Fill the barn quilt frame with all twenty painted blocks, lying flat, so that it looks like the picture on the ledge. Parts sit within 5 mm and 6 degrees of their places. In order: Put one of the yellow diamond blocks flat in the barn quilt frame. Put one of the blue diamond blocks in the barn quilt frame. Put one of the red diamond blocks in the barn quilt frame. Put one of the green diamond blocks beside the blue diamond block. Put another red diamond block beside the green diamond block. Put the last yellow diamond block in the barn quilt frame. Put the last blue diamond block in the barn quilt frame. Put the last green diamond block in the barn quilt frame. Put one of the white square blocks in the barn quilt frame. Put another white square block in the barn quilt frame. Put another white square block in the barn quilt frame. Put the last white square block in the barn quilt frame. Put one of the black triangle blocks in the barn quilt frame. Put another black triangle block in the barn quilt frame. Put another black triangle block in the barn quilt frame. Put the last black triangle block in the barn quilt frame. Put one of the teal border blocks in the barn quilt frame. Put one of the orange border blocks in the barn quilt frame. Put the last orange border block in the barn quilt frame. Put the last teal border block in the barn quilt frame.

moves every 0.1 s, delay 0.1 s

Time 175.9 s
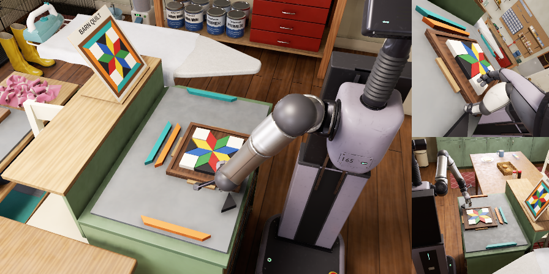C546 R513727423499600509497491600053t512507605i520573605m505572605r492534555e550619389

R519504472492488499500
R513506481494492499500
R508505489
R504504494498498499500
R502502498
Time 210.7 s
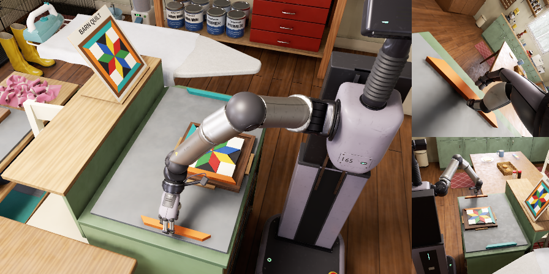C546 R474734390500600500471500404032t512517605i520561605m506562605r492534555e521631402

R501512500
R501508500
hold
R501502500
hold
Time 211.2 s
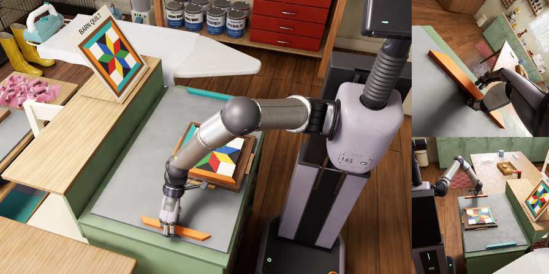C546 R474737390500600500471500404032t512517605i520561605m506562605r492534555e519633402

hold
hold
Rt500505500i499496500m500496500
Rt500511500i500489500m500489500
Rt500505499i499498500m500498500
Rt500502500i500498500m500498500
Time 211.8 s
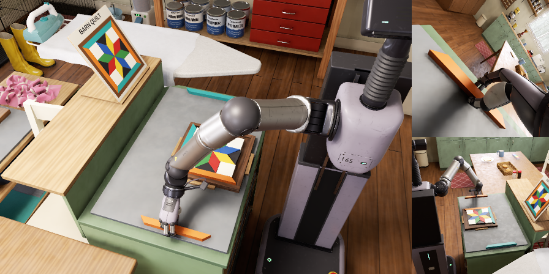C546 R474738390500600500471500404019t512523605i520555605m506555605r492534555e519633402

Rt500502499i500498499m500498499
Rt501508498i500494499m500494499r500500499
Rt501514496i499492498m499492498r500500497
Rt501515495i499492498m499493497
R501498500
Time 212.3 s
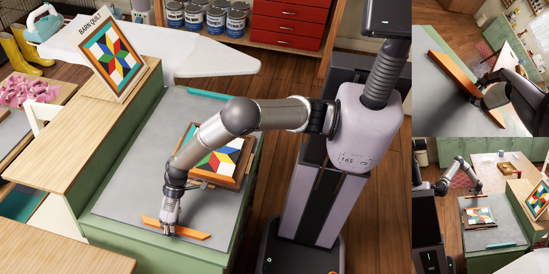C546 R474738390500600500471500404016t512525604i520554605m505554605r492534553e519633402

R501493500t502514496r500500498
R501486500r500500498
R502478501m500493498r500500498
R504472505
R509474521r500500498
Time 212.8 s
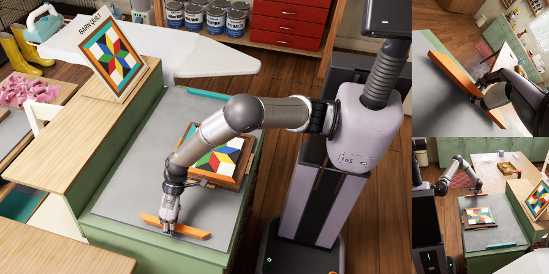C546 R474732390500600500471500404016t513525604i520554605m505554605r492534550e522629402

R516480538
R521489552499500500500
R523494558t501514496r500501499
R524498560499500500500e489494525
R524499560
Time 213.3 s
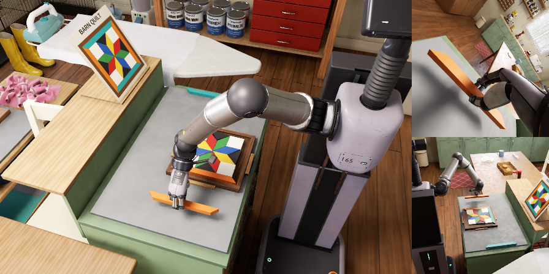C546 R482726411499600499471499404016t513525604i520554605m505554605r492534548e522623409

R525500560499500500500
R524500560r500501499
R524499559
R524499559500500500500
R524499559
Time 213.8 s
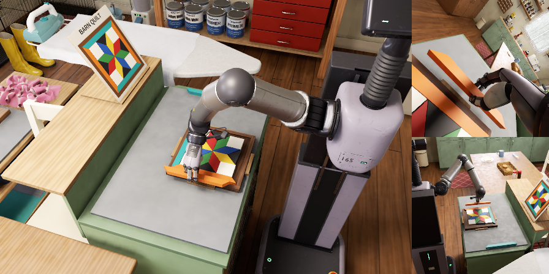C546 R492726437499600498471497404016t512525604i520554605m505554605r492536547e515625420

R524500560499500500500e482516532
R524500560
R524500560
R524499560500500500500
R524499559
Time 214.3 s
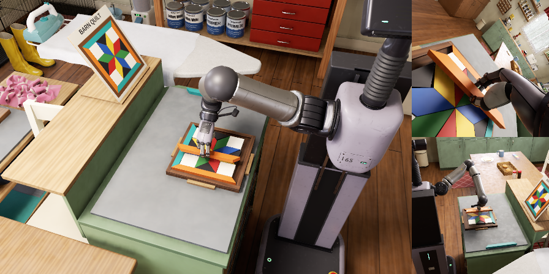C546 R501726463499600496471496405016t512525604i520554605m505554605r492536547e508634434

R525499559500500500500
R524500558
R522500552499500501500
R518500544
R514501532
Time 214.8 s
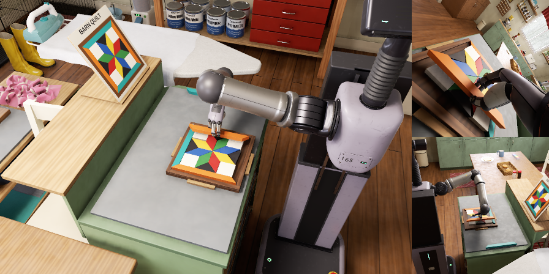C546 R511726487498600495471494405016t512525604i520554605m505554605r492536547e503650449

R510501523
R507501514
R504501507
hold
R501500500
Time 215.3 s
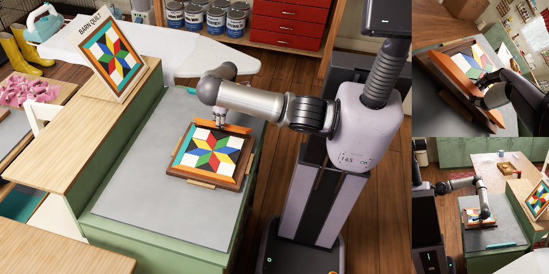C546 R513727494498600495471494405016t512525604i520554605m505554605r492536547e503656454

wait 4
R501499498
hold
hold
R500499498
hold
hold
R500502499499500500500
R500504499
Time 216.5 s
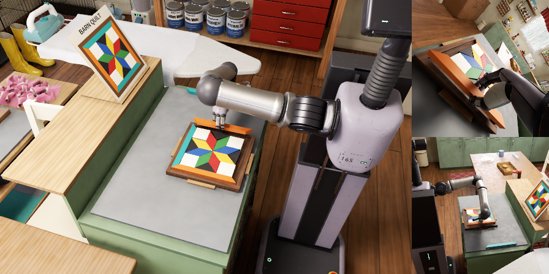C546 R513728494498600495471494405016t512525604i520554605m505554605r492536547e503656454

R500507499498501500500
R500508499
R501508499
R501506499
R500504496
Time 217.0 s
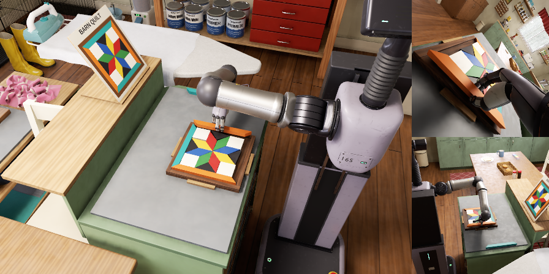C546 R513731494498600493470493405016t512525604i520554605m505554605r492536547e503658456

R499502494
R499500493
R499499494500500501500
R500499496497499502500
R500500498493499503500
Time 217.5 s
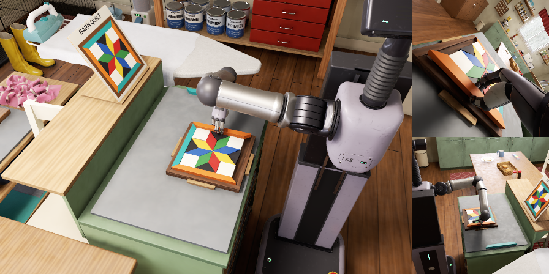C546 R512732492497600492470492405016t512525604i520554605m505554605r492536547e503657455

R501501500489500503500
R501502502488500504500
R502501502489500504500
R502501501492500503500
hold
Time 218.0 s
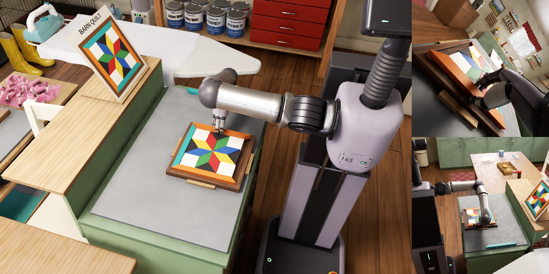C546 R512732492493597477471476407016t513525604i520554605m505554605r492536547e504664461

hold
hold
hold
Rt501508498i499496499m500496498
Rt500501500i500499500m500499500
Rt500499500i500501500m500501500
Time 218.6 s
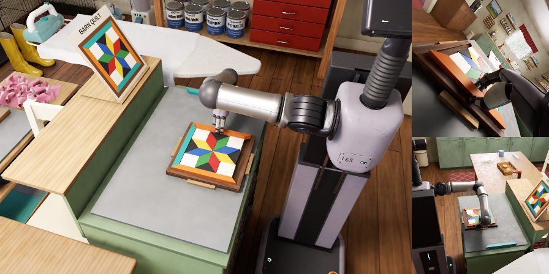C546 R512732492492597476471474408017t513524604i520554605m505554605r492536547e504665461

Rt500498500i500503500m500503500
Rt500497500i500504500m500504500
Rt500497500i500504500m500504500
Rt500496500
hold
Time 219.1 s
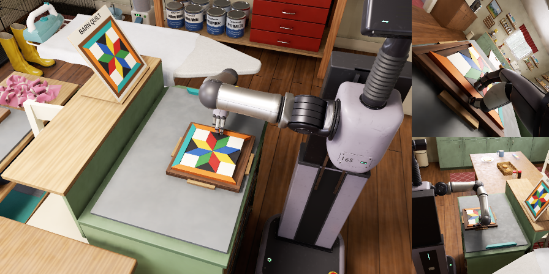C546 R512732492492597476471475408025t512521604i520559605m505559605r492536547e504664461

Rt500497500
Rt500497500
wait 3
R500495498501499500500
R501491498501500500500
R501486499t501500500m500501500r500499502
R502486499t500501500i500501500r500499504e502484501
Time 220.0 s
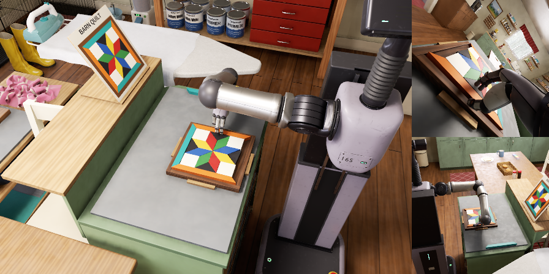C546 R512731492492597477471475407028t512518604i520559605m505559605r492536547e504662461

R501488499r500499505e502485503
R501491499r500499505
Rr500499504
hold
Rr500500502
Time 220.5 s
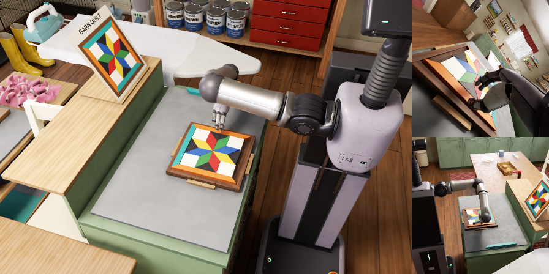C546 R513727492492597477471475407028t512519604i520560605m505560605r492534554e504658461

hold
hold
B501504500
B502514500
B504525500
B504527500
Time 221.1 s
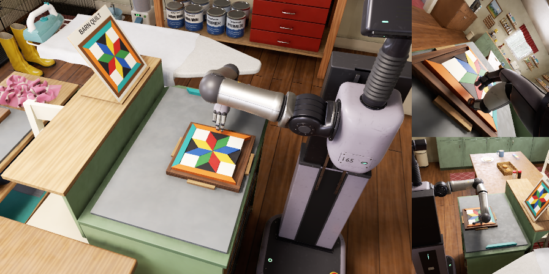C546 R515727491493597476471475408028t512519604i520560605m505560605r492534556e509658459

B503518500
hold
hold
hold
hold
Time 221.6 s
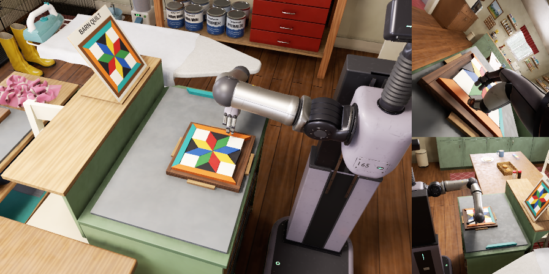C546 R521727488493597476471475408028t512519604i520560605m505560605r492534556e514658457

hold
hold
hold
R499499502500496500500t500498500i500502500m500502500
R499499505501491500500
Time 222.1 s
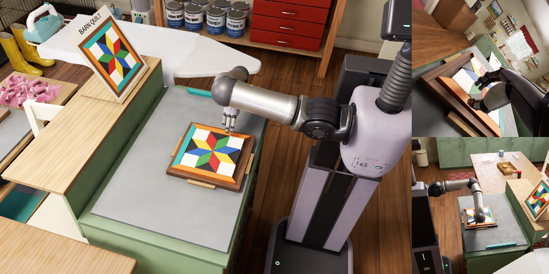C546 R521727488492597476471475407029t512519604i520560605m505560605r492534556e513658457

R498498507502487500500
R498499505502490500500
hold
hold
hold
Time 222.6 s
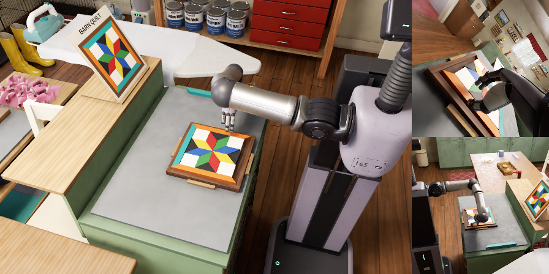C546 R521727490496597477483477404032t512517604i520562605m505562605r492534556e513660457

R500499501502497502500
R500499505505493503500
R500498509509488506500
R500497513512483507500e498497494
R499496518515477509500e498498494
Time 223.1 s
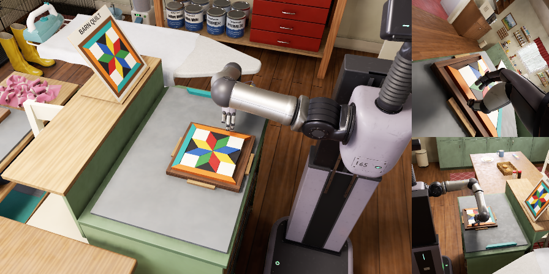C546 R520726493492599485496485401032t512517604i520562605m505562605r492534556e513658456

R498496522516473509500e497502491
R497495524515469508500e498502494
R497494526514467506500
R496495527512466504500
R495496528511465503500
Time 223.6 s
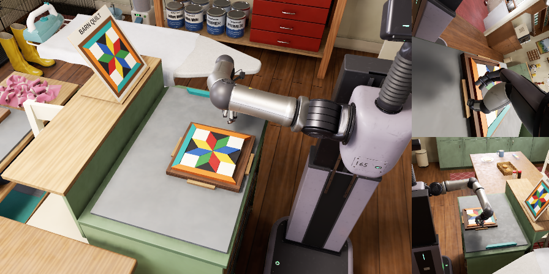C546 R519725505484599501541507409032t512517604i520562605m505562605r492534556e513659454

R495497528509465503500
R494497527509464503500
R494498526508464503500
R494499525508464503500
R494499525507464502500
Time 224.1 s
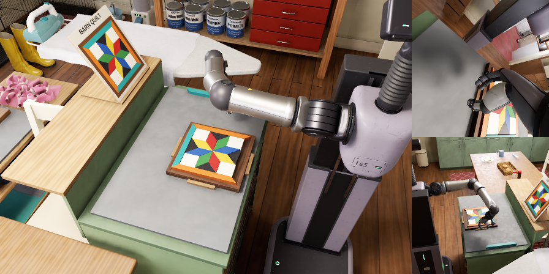C546 R516724517478598503581520445032t512517604i520562605m505562605r492534556e513661455

R494499525506464502500
R493499525506464501500
R493499524506464501500
R493499523506464500500
R493499523506464499500
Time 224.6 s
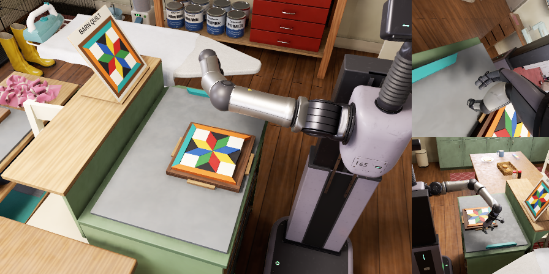C546 R512724528476597498597524496032t512517604i520562605m505562605r492534556e513661455

R492499523506464498500
R492500523506464498500
R492502523506464497500
R492504523506464496500
R492506523506464495500
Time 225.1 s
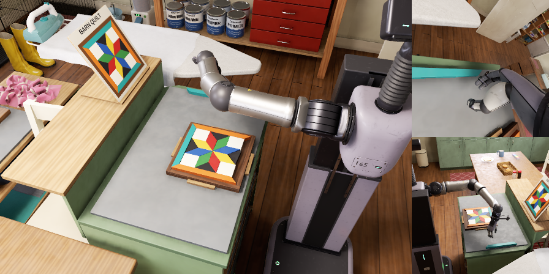C546 R509725539482598494585518549032t512517604i520562605m505562605r492534556e513662456

R491507523506464495500
R491508523506464494500
R491507523506465493500
R491505521506469494500
R492503518505474494500
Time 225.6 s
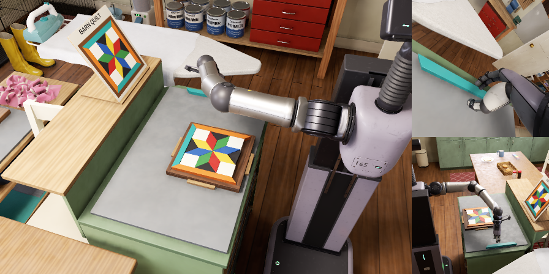C546 R505729549494600496549506587032t512517604i520562605m505562605r492534556e514665458

R494502513504480495500
R496500509503486496500
R498499505502491498500
R499499502
R500499500501498500500
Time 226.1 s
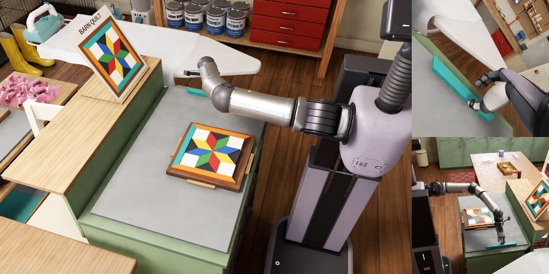C546 R503729554500600500530500595032t512517604i520562605m505562605r492534556e514667460

hold
hold
hold
R500503499
R500508500
R500514500
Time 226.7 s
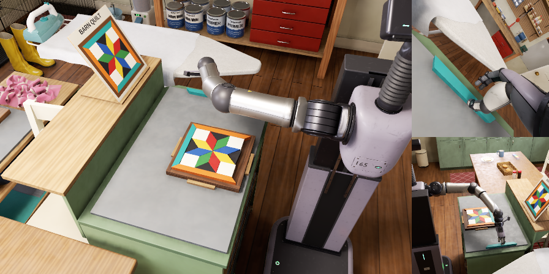C546 R503731554500600500530500596032t512517604i520562605m505562605r492534556e514667460

R501516499
R501515499
R501512498
R501508499
R501505499
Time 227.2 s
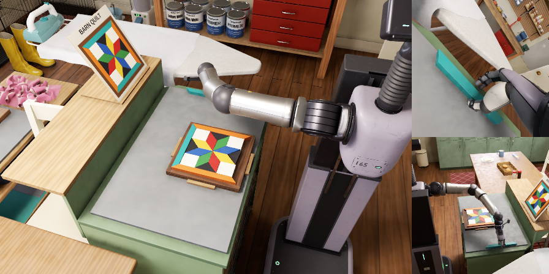C546 R503737554500600500530500596032t512517604i520562605m505562605r492534556e515670461

hold
hold
hold
Rt500504500i500496500m500496500
Rt500511500i500489500m500489500
Rt501504500i499498500m500498500
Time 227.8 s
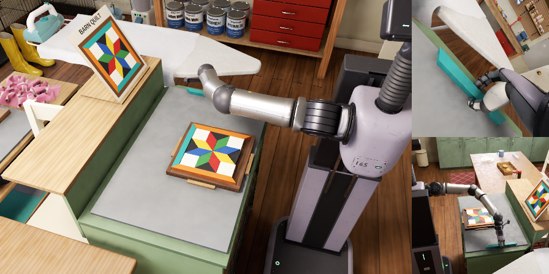C546 R503738554500600500530500596024t512521604i520558605m505558605r492534556e515670462

Rt500501500i499498500m500498500
Rt500499500i499498500m500499500
Rt501506499i500494499m500494499r500500499
Rt501513497i499492498m500492498r500500497
Rt500500501i500499500m500499500r500501500
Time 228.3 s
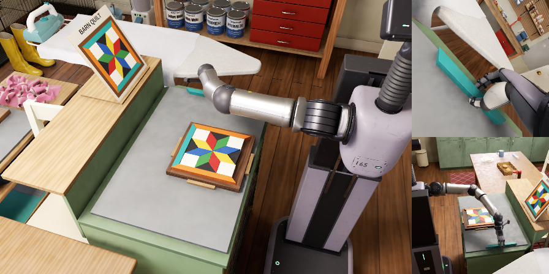C546 R503738554500600500530500596017t513523604i520553605m506554605r492534554e515670462

Rt500505499i500497499m500498499
Rt501511497i500494498m499495498r500500499
R501498498t501515495i499492498m499493497
R500493499i499493498r500500498
R501486498t501515496i499492498m500492497r500500498
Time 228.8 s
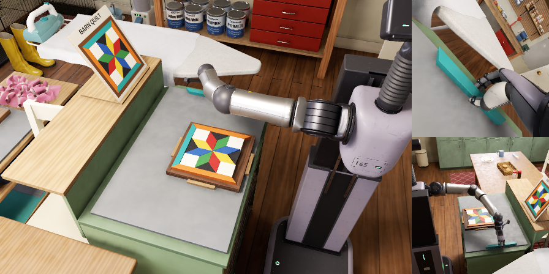C546 R503737554500600500530500596016t513524604i520553605m505553605r492534553e515670461

R501476497r500500498
R503470493500502500500r500500498
R507472479500509500500
R512480462499517500500t502515495r500500498
R515489449499523500500e492465468
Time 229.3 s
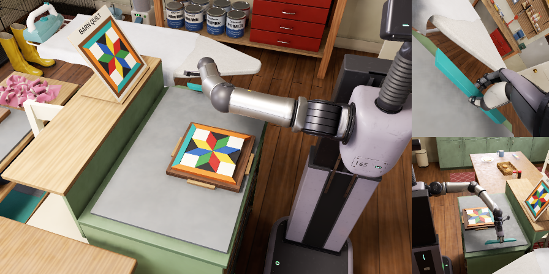C546 R504727548500600500538500593016t512524604i520553605m506553605r492534550e513662455

R517495444499525500500
R517498443499526500500r500501498
R518499444499526500500
R517499443499526500500
R518499443499526500500
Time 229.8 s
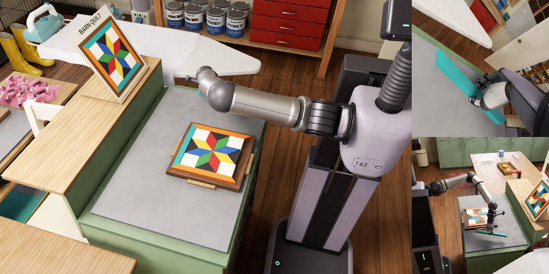C546 R511726525498600499569502572016t513524604i520553605m506553605r492535548e511650440

R518500443499527500500r500501499e501492465
R518500443499527500500
R518500443499527500500
R517500443499526500500
R518500443500526500500
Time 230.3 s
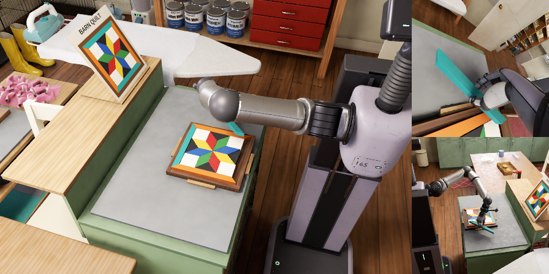C546 R519726500497600499592503540016t513524604i520553605m506553605r492536547e513646425

R518499443500526500500
R518499443499527501500e511486472
R517499443499527501500e512486475
R517500443499527501500e513485476
R517500444499526500500
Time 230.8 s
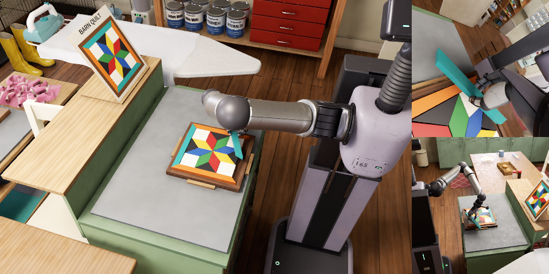C546 R526726476495600500600505502016t513524604i520553605m506553605r492536547e518641412

R516500450499523500500
R514500457500520500500
R510501468500515500500
R507501477500511500500
R505501486499507500500
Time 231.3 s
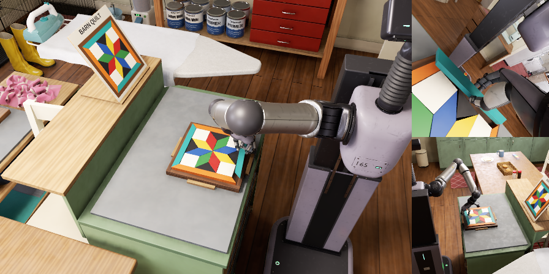C546 R532727459495600502597505474016t513524604i520553605m506553605r492536547e523637404

R503501491499504501500
hold
R501500498
hold
hold
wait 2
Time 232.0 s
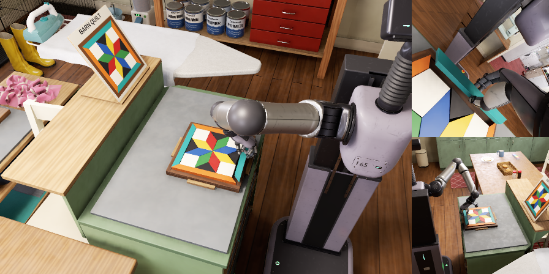C546 R532727457495600501596505471016t513524604i520553605m506553605r492536547e523636404

R501499501
hold
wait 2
R501502500501501499500
R501505500502501499500
R501507500502501499500
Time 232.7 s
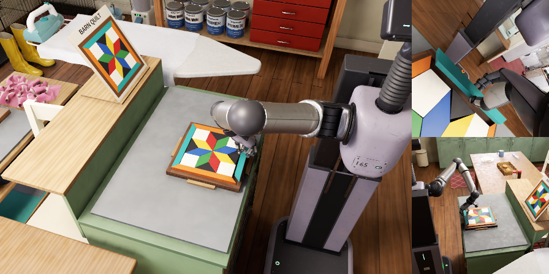C546 R532727457495600502595505471016t513524604i520553605m506553605r492536547e523637404

R501508500t503515495i498491497m499493497
R501508500501500499500
R501506500
R499504500
R497502501
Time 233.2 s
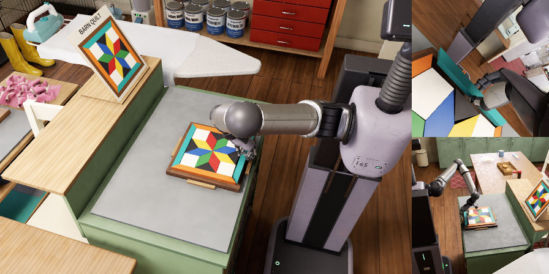C546 R532731458497600504595504470016t514524604i520553605m505553605r492536547e521639405

R495500501
R495499502500500501500
R497500501501500504500
R500501500502500508500t501515495m500494498
R503501499503500511500
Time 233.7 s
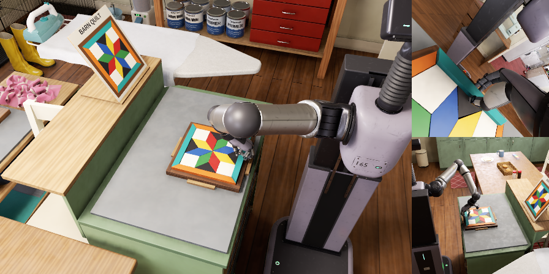C546 R530732458494600504595507470016t513524604i520553605m505553605r492536547e521639405

R504501499504500512500e508487498
R504501499504500511500
R503500499503500508500
hold
R501499499501500502500
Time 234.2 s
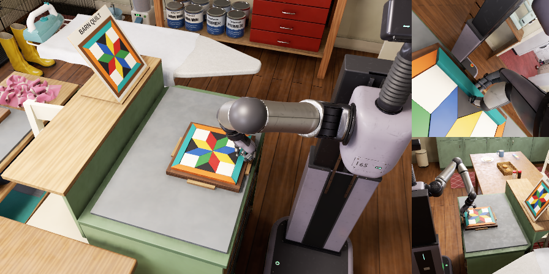C546 R531732458479597509593522471016t513524604i520553605m505553605r492536547e524634404

hold
hold
hold
R501500500t501508498i499496499m500497499
Rt501500500i500499500m500499500
Rt500499500i500502500m500502500
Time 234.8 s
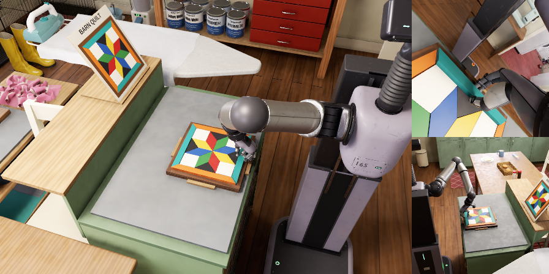C546 R531732458478597510593523471017t513523604i520553606m505554605r492536547e524634404

Rt500498500i500503500m500503500
Rt500497500i500504500m500504500
Rt500496500i500504500m500504500
Rt500497500i500504500m500504500r500499503
Rr500498505
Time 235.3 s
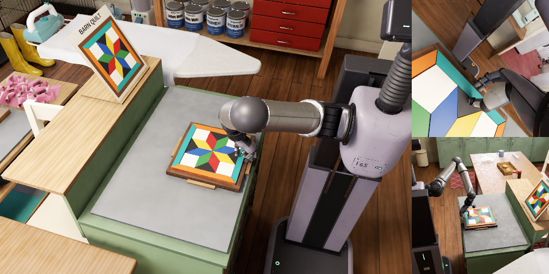C546 R531732458478597510593523471027t513519604i520559606m505559605r492536547e524634404

Rr500498506
Rr500499505
Rr500500504
hold
hold
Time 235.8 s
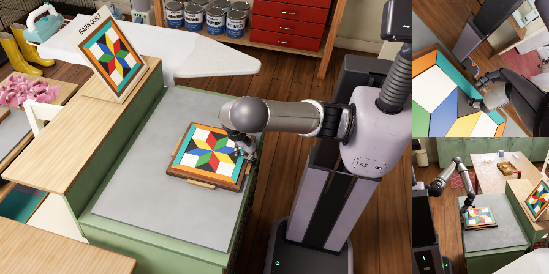C546 R531732458478597510593523471029t513519604i520560606m505560605r492534555e524634404

R501493499t500491501i500508500m500508500
R500485499t500483501i500517500m500517500
R499475500t500476500i500524500m500523500
R498467500499500500500t500478498i500519499m500522499
R494458501499500499500
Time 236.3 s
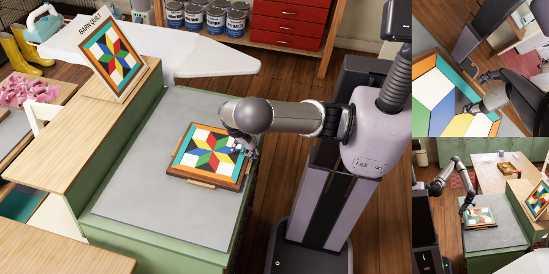C546 R530725458478597509593523471075t513496605i520584606m506583606r492534555e528632401

R489452501499500497500i500505498
R482449503498500496500m500502500
R474450504498500494500
R464455507497500492500
R454461508496500490500
